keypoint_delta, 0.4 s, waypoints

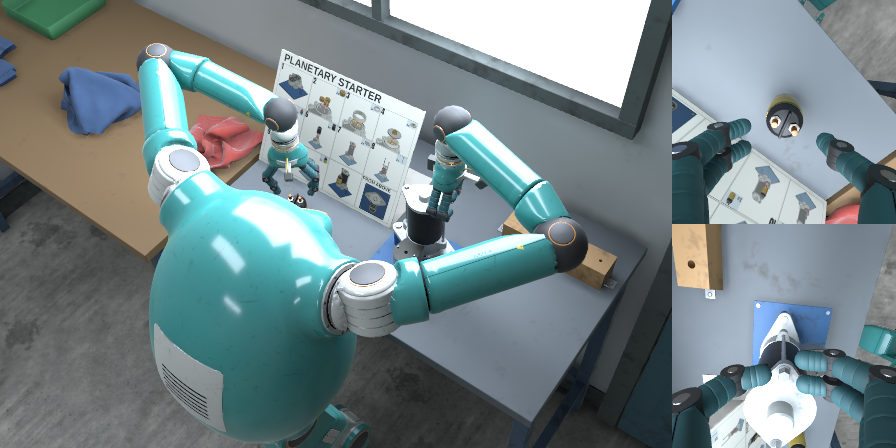R 137 1243 1037, 0 100 -1, -50 -1 -87, 19, tips 0 -19 130, 12 17 130, -12 18 130. L -202 1344 1205, 0 100 1, -100 0 -3, 62, tips 0 40 146, 12 -39 147, -12 -39 147. Base. Camera 1465, -6 78 63, 100 8 0

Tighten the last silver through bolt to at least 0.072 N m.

R500502500494501490505501511t500507499i500494500m500494500 L500500500496500500505500500t500500500i500500500m500499500 B500500500
